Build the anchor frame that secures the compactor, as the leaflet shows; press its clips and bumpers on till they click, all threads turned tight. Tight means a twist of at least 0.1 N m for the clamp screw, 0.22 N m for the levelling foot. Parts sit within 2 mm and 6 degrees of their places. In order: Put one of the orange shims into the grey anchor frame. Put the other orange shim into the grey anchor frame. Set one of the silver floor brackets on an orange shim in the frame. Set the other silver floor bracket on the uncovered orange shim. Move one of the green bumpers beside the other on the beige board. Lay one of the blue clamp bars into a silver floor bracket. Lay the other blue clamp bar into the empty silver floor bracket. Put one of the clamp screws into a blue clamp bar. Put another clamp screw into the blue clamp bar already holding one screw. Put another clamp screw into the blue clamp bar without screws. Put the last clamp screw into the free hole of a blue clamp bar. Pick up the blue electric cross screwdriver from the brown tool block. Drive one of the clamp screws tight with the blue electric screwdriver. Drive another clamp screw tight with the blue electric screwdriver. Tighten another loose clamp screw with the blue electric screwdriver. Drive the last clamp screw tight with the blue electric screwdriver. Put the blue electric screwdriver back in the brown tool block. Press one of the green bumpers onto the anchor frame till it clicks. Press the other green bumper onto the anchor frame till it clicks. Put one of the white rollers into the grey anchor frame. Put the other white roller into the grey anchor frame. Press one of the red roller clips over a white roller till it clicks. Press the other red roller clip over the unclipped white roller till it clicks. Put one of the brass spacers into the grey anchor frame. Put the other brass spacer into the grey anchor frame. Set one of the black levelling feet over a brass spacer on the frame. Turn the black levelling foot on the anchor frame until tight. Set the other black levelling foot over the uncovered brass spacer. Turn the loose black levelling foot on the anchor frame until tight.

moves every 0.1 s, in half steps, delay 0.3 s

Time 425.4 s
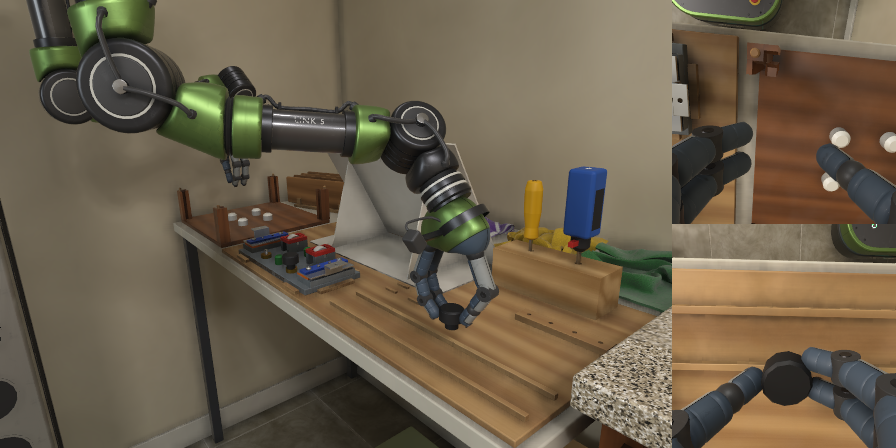C516 R534567391500600500429500570025t500479645i512520646m488522646e438495390 L433549541500600500443500582044t500531646i512470646m488470647e371495480

R393498639502434500500
R391500639502432500500
R391502639502430502500
R389502636502428502500
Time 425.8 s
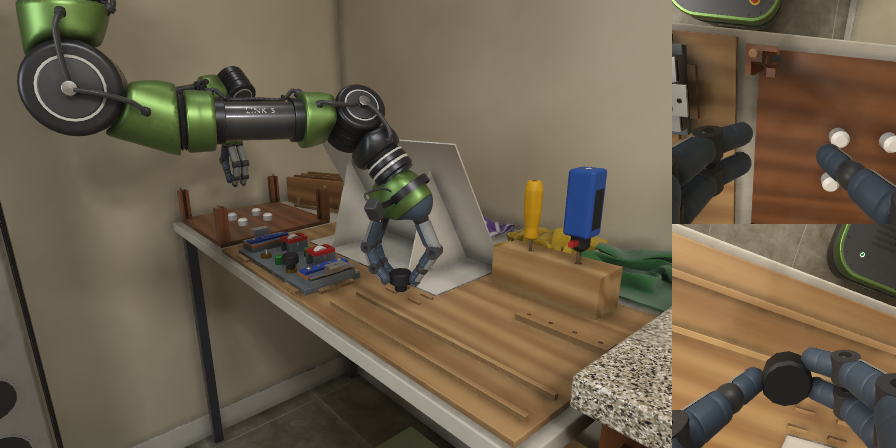C516 R518564411500600499410501543025t500479645i512520646m488522646e424494385 L433549542500600500443500582044t500531646i512470646m488470647e371495480

R391500639502428502500
R391500639502428500500
R391500639502428500500
R391502639504430503500
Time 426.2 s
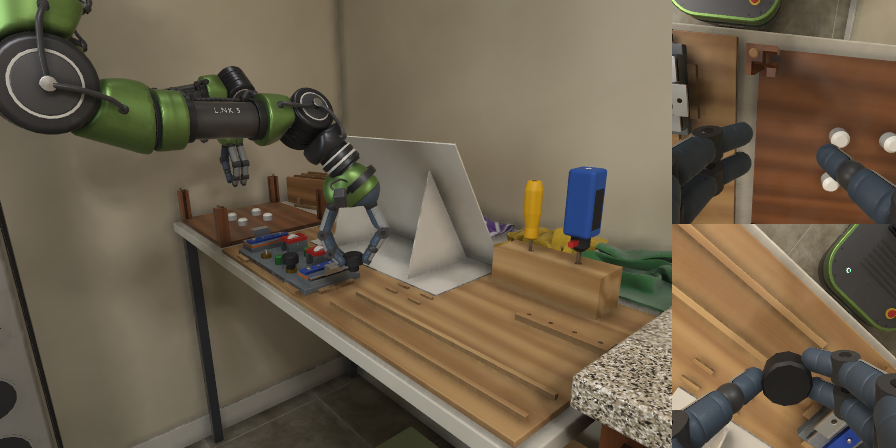C516 R502564433500600499400500506025t500479645i512520646m488522646e421493377 L433549542500600500443500582044t500531646i512470646m488470647e371495480

R391502639504430503500
R389502640502432502500
R389500640502434502500
R389502640502438502500
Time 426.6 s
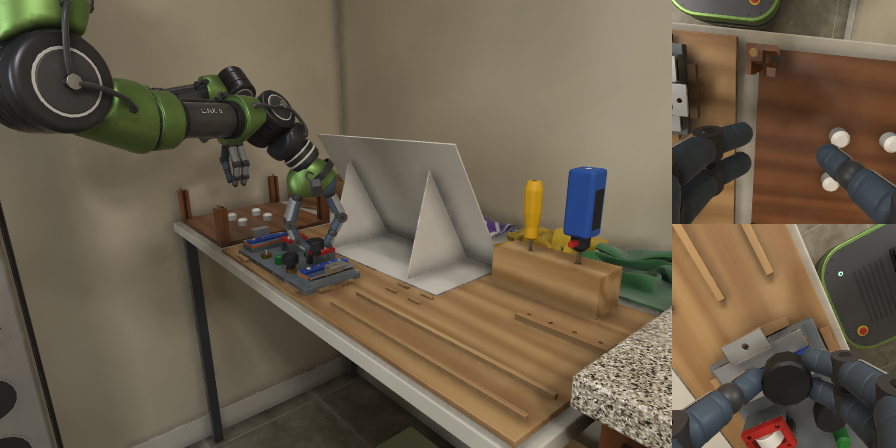C516 R485564454501600499405500468025t500479645i512520646m488522646e426494375 L433549542500600500443500582044t500531646i512470646m488470647e371495480

R393510637502442502500
R401522626502448502500
R427538592502458502500
R455548556502472500500
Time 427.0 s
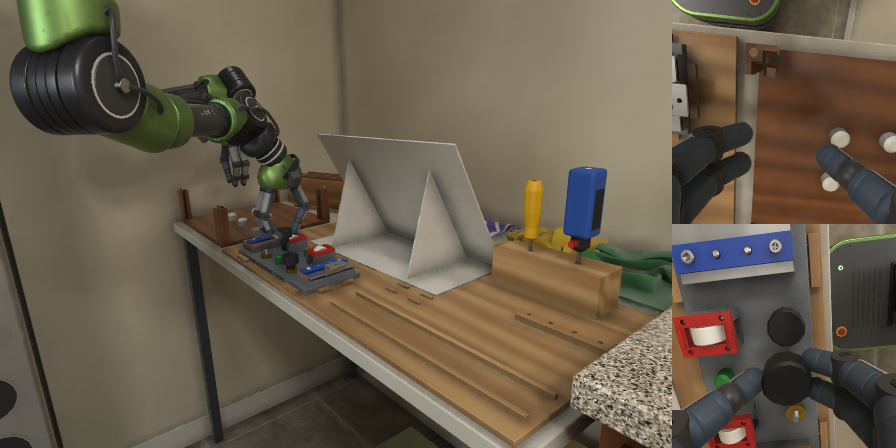C516 R468565476501600499422500438025t500479645i512520646m488522646e432495383 L433549542500600500443500582044t500531646i512470646m488470647e371495480

R480542523502484500500 L498498498
hold
hold
R498502498
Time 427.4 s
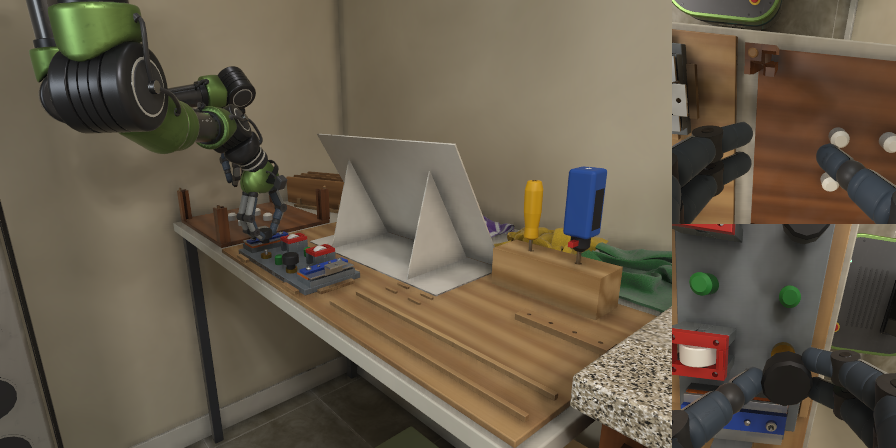C516 R459571488501600499435500424025t500479645i512520646m488522646e434495392 L433549542500600500443500582044t500531646i512470646m488470647e371495480

hold
hold
R500500500502500502500
R502502500
R504504501502500502500
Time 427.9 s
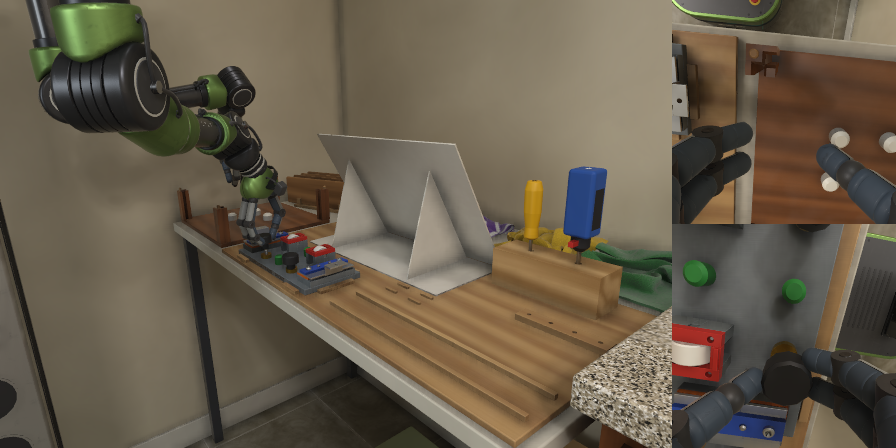C516 R459572488500600500436500423025t500479645i512520646m488522646e434495392 L433549542500600500443500582044t500531646i512470646m488470647e371495480

R502506500502500502500
R500508498
R500510498
R500510498
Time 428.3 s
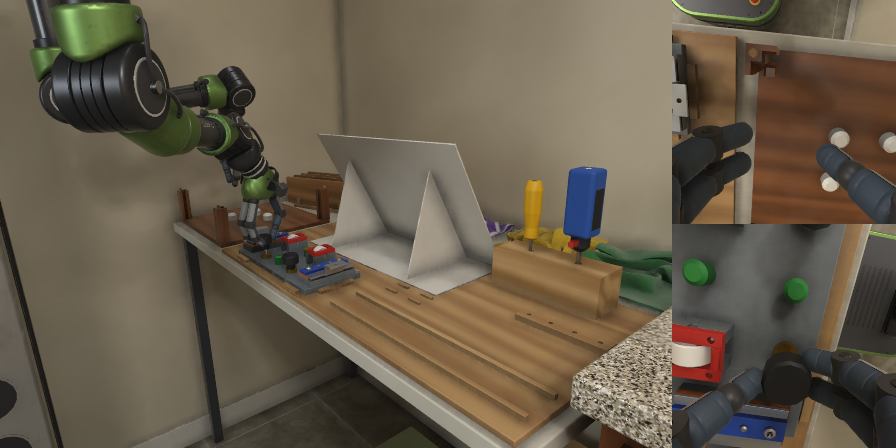C516 R459573488499600500436500423025t500479645i512520646m488522646e434495392 L433549542500600500443500582044t500531646i512470646m488470647e371495480

R500510498
R498508498
hold
R498502500
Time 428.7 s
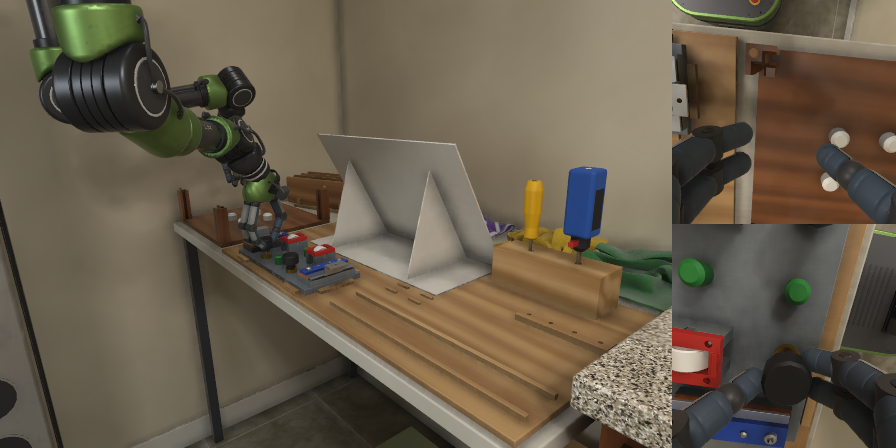C516 R459575488499600501436499423025t500479645i512520646m488522646e434495393 L433549542500600500443500582044t500531646i512470646m488470647e371495480

hold
hold
R498500500
hold
hold
Rt500510497m500488496
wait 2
R498500498500542500500t500512496i500490497m500487496
R498500498500586500500t500514496
R499500496500624500500i500490497
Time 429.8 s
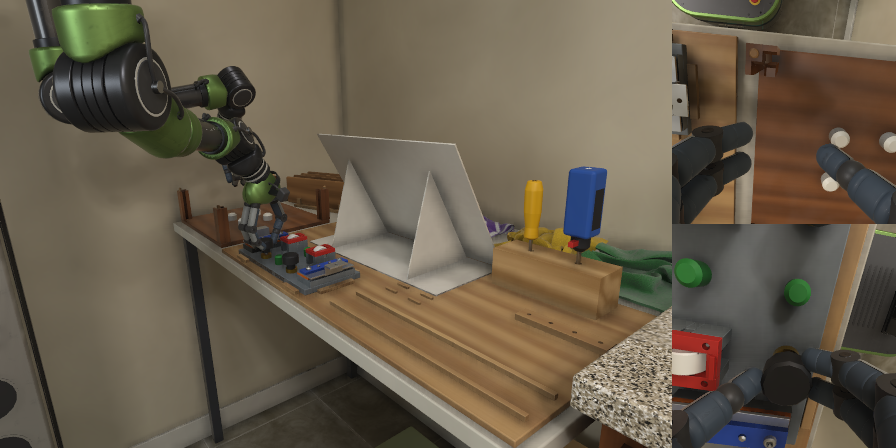C516 R459575488499600500436499423025t500479645i512520646m488521646e434495393 L433549542500600500443500582044t500531646i512470646m488470647e371495480

R499500496500642498500t500514495m500487495
R499500496500648498500
R497500495498650498500
R496500497498652498500
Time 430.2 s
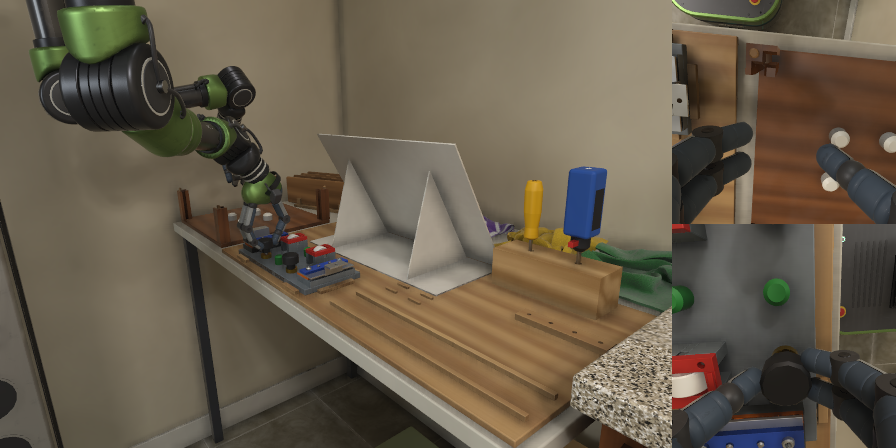C516 R459575488498600501410498457025t500478645i512519646m488521646e435494399 L433549542500600500443500582044t500531646i512470646m488470647e371495480

R496500497498652498500
R496500497498652498500
R496498497496650499500
R496498497498650500500
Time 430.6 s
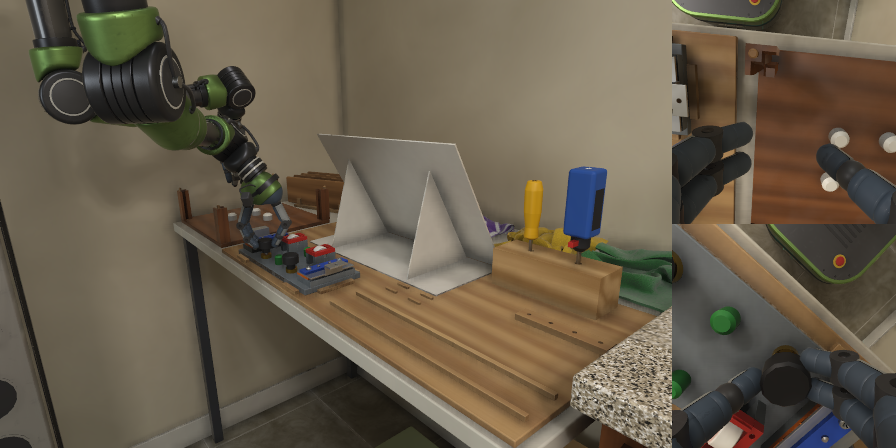C516 R459575488499600502406498535025t500478645i512519646m488521646e436492412 L433549542500600500443500582044t500531646i512470646m488470647e371495480

R496498497498646502500
R496498497498610502500
R496498497498566502500
hold
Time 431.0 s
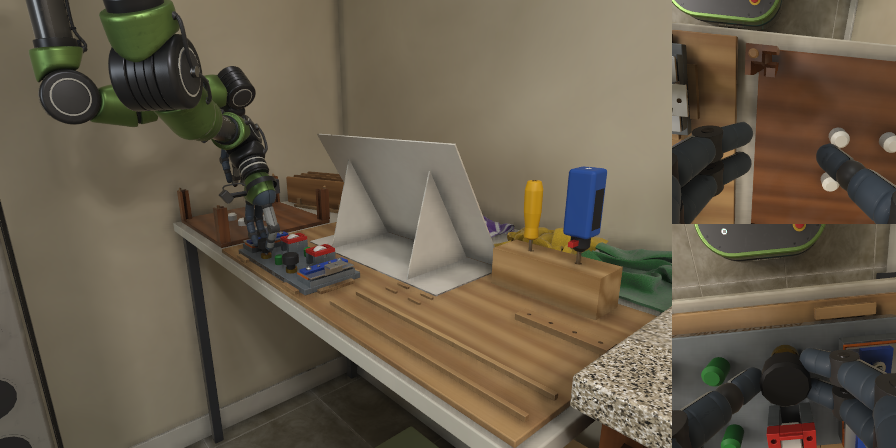C516 R458575488501600502461499592025t500478645i512519646m488521646e439488424 L433549542500600500443500582044t500531646i512470646m488470647e371495480

hold
hold
hold
Rt500508498i500495499m500493498
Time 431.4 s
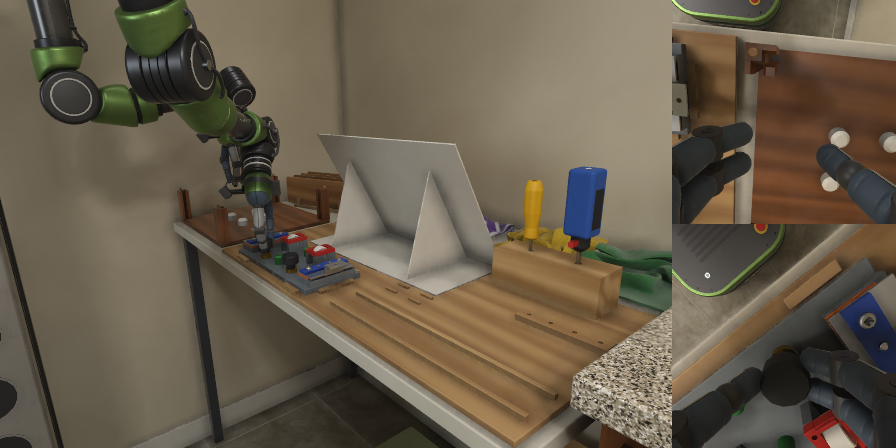C516 R458575488501600501498499600025t500478645i512519646m488521646e441487426 L433549542500600500443500582044t500531646i512470646m488470647e371495480

Rt500501500i500499500m500499500
Rt500499500i500501500m500501500
Rt500497500i500503500m500502500
R499500496t500497500i500503500m500503500
hold
Rm500502500
hold
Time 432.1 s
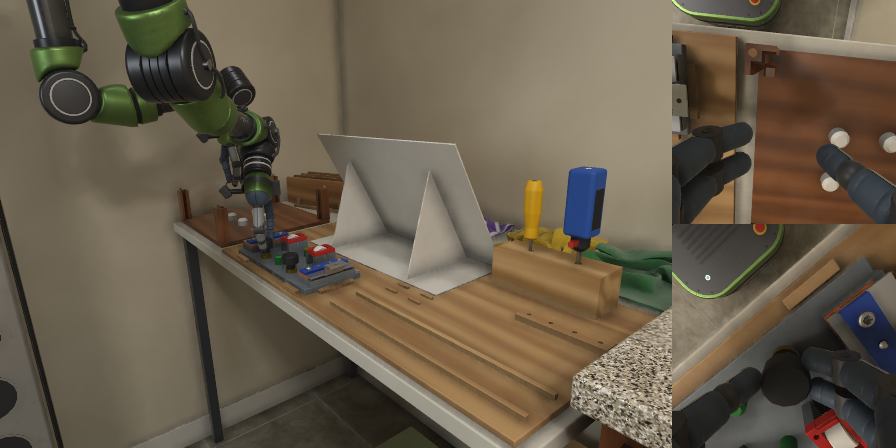C516 R458575488501600501499499600030t500476645i512522646m488523646e441487426 L433549542500600500443500582044t500531646i512470646m488470647e371495480

R500498498500482500500t500499500i500502500
R500500500500442500500i500503500m500501500
R502500500500404500500t500498500
R500500500500378500500
R500498498498366500500i500501500
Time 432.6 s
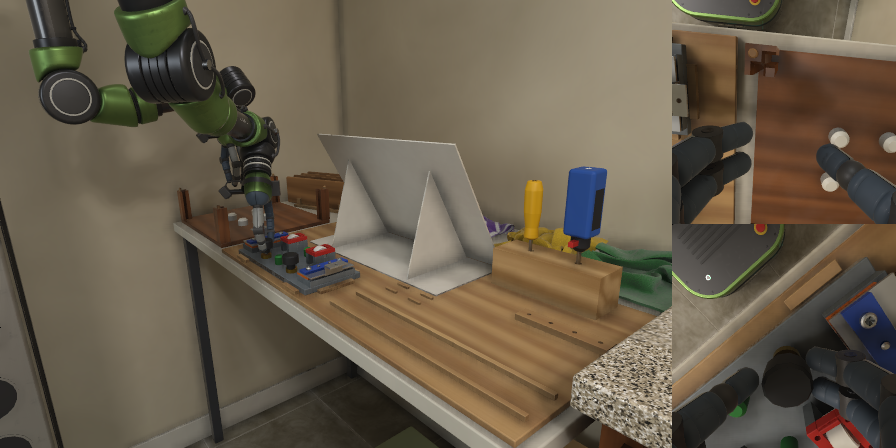C516 R458575488501600501495499600034t500474645i512524646m488526646e441487426 L433549542500600500443500582044t500531646i512470646m488470647e371495480

R500498498498362500500
R500498498498362500500
R500498498498362500500
R500498498500362498500
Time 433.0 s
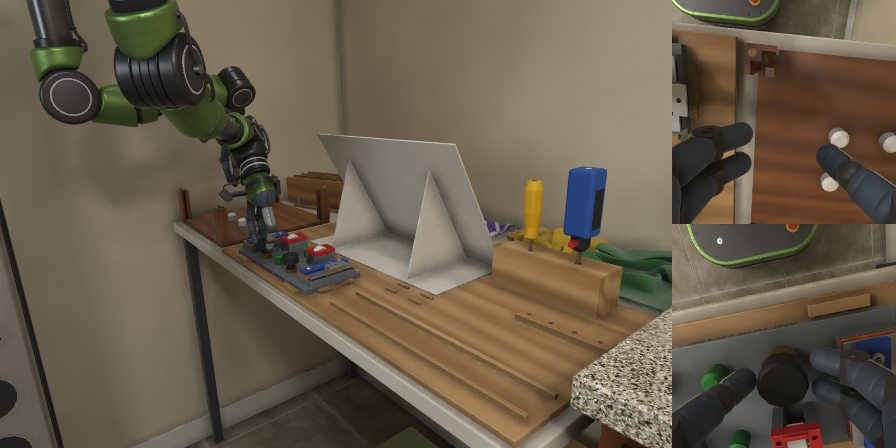C516 R458576488500600501436499577037t500472645i512526646m488526646e437490419 L433549542500600500443500582044t500531646i512470646m488470647e371495480

R499498496500362498500
R499498496500362498500
R499498496500362498500
R501498496502364498500
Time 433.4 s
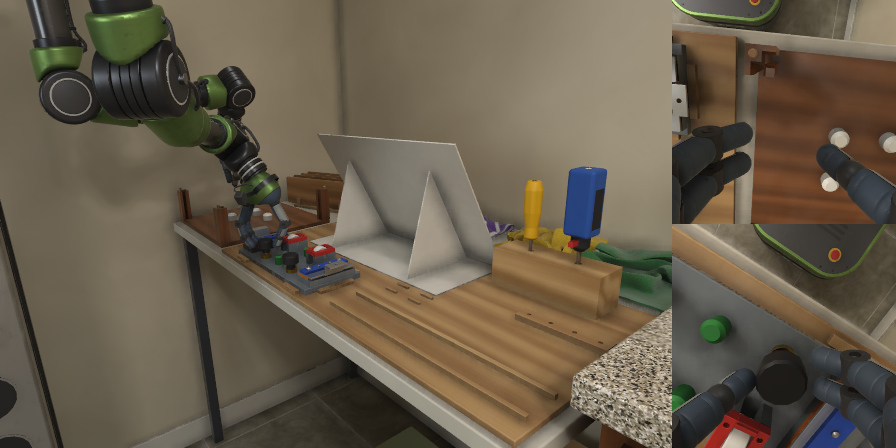C516 R458576488499600500401499513037t500472645i512526646m488526646e435493407 L433549542500600500443500582044t500531646i512470646m488470647e371495480

R500498498502370500500
R502498500504384499500
R504496501504418499500
hold
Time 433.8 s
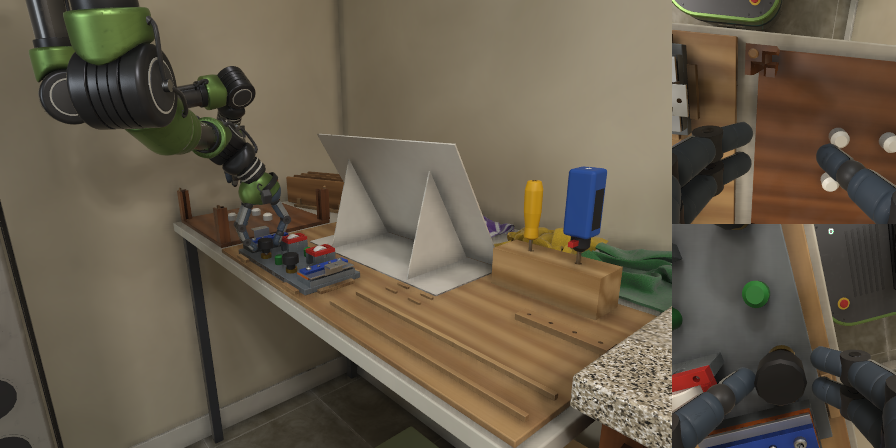C516 R458576488499600498418499442037t500472645i512526646m488526646e435495395 L433549542500600500443500582044t500531646i512470646m488470647e371495480

hold
hold
R498500500
hold
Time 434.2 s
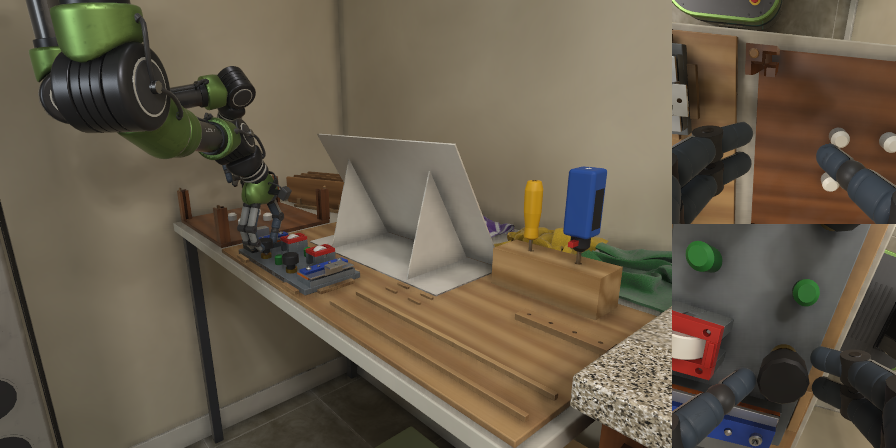C516 R459575488500600500450500413038t500472645i512526646m488526646e434495391 L433549542500600500443500582044t500531646i512470646m488470647e371495480

Rt500504500i500496500m500496500
hold
Rt500504500i500496500m500496500
Rt500504500i500496500m500496500
Rt500504500i500496500m500496500
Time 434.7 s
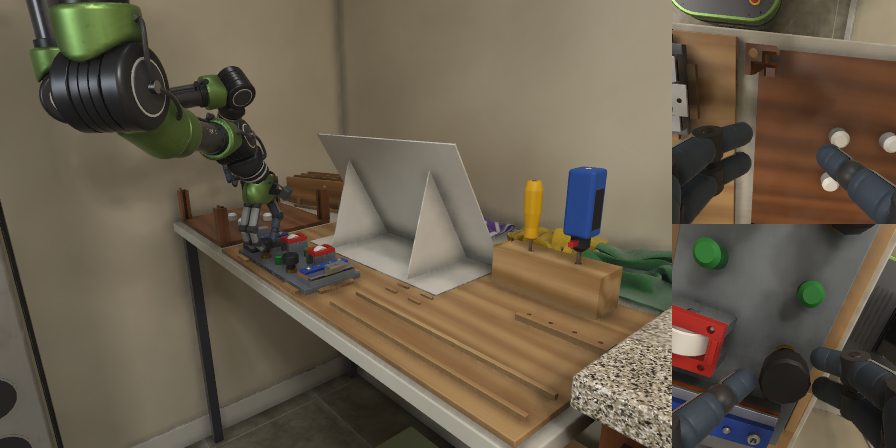C516 R459575488500600500451500413034t500474645i512525646m488525646e434495391 L433549542500600500443500582044t500531646i512470646m488470647e371495480

Rt500499500i500499500m500496500
Rt500503499i500498499m500498499
Rt500509497i500494498m500494498
Rt500516495i500489497m500490497
Rt500517494i500489496m500489496
R499498496500524500500i500488497
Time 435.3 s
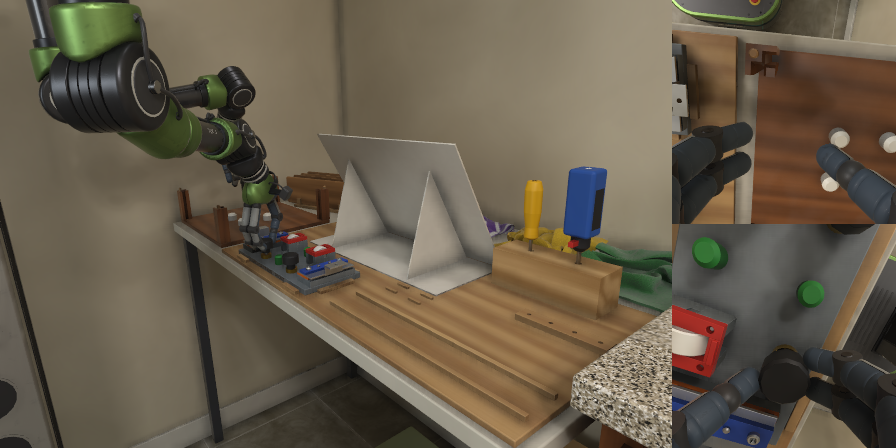C516 R459575488500600500451500413026t500477645i512521646m488520646e434495391 L433549542500600500443500582044t500531646i512470646m488470647e371495480

R497500495500560500500
R497500495500596500500
R499500496500620500500
R499498496500632498500
R498498498500638498500
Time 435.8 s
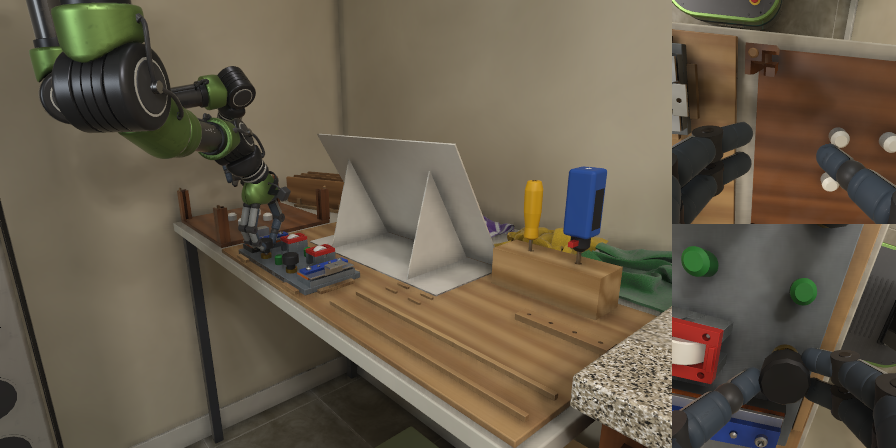C516 R459575488500600500433499426025t500477645i512520646m488519646e434495393 L433549542500600500443500582044t500531646i512470646m488470647e371495480

R498498498500640498500
R498498498498640498500
R496498497498640498500
R496498497498640500500
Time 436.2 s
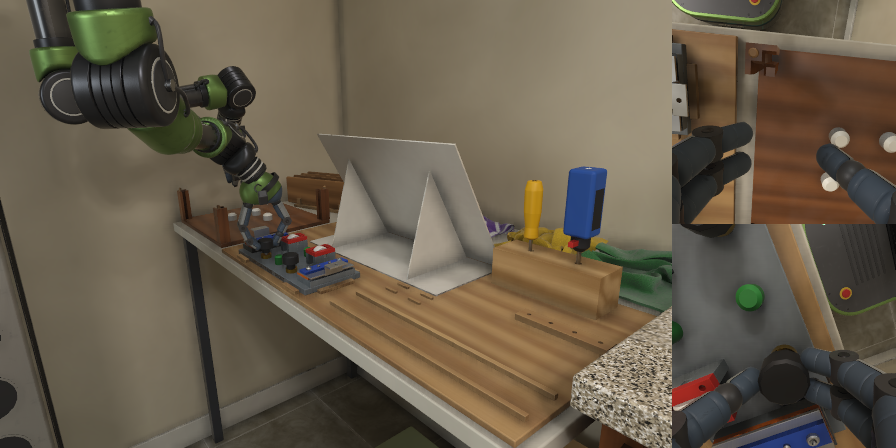C516 R459576488499600500401499489025t500477645i512519646m488519646e435494404 L433549542500600500443500582044t500531646i512470646m488470647e371495480

R496498497498640500500
R496498497498640500500
R496498497498640500500
R496498497498640500500
